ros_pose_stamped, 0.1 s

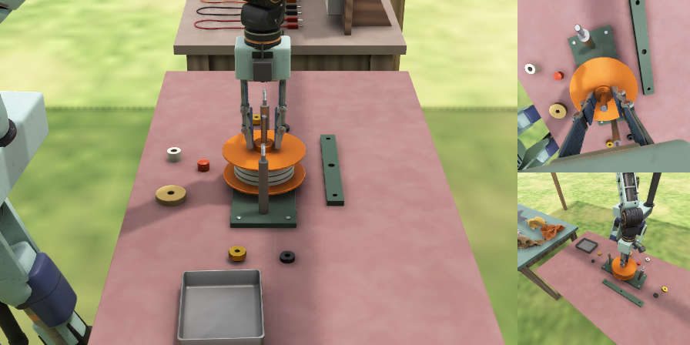R 467 253 107, 1 0 -100, 100 5 1, 37. Base. Camera 570 -1074 805, -7 86 -50, 100 8 -1
pose: {position: {x: 0.4674, y: 0.2535, z: 0.1074}, orientation: {x: 0.688, y: 0.726, z: 0.000, w: 0.004}}
gripper: {position: 0.0373}
base: {forward: 0.0000, left: 0.0000, turn_left: 0.000}

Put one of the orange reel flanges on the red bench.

pose: {position: {x: 0.4671, y: 0.2536, z: 0.1310}, orientation: {x: 0.687, y: 0.726, z: 0.000, w: 0.004}}
gripper: {position: 0.0280}
base: {forward: -0.0001, left: -0.0001, turn_left: 0.000}
